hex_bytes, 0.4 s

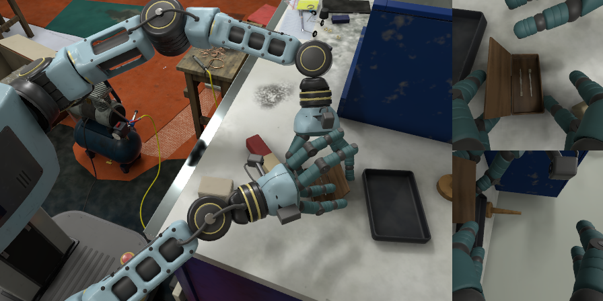R 154 478 328, 94 -3 33, -7 -99 11, 112, tips 19 -66 131, 19 66 131, -19 66 131, -19 -66 131. L 148 584 398, 3 74 -67, -100 0 -4, 98, tips 19 57 131, 19 -57 131, -19 -28 132, -19 27 132. Camera 611, -4 78 62, 100 6 0

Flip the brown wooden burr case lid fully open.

7F18C67488008008000008008008008008008008008008008008008007FB8007CF83A8087C01FB800800800800800800800800800800800800
